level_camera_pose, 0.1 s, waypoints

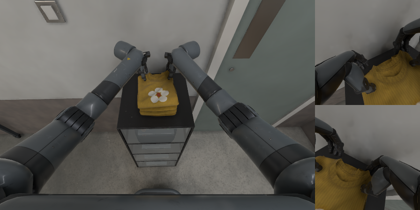R 64 564 602, -26 95 -17, -5 17 98, 37, tips 17 22 123, 26 72 124, 6 80 124, -15 71 121. L -72 559 598, 27 95 -15, 5 -17 -98, 56, tips 17 -10 123, 27 -83 124, 6 -83 124, -16 -83 121. Base. Head 0 55. Camera 1526, 0 82 57, 100 0 0
R516641401474595483495517598037t500500500i500500500m500500500r500500500 L482640399527595485505483402056t500500500i500500500m500500500r500500500 B500500500 E500500

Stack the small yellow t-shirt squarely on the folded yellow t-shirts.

R516640401474595483495517598037i500500501m500501499 L482639400527595484505482402056t500501500m500499500 E501500
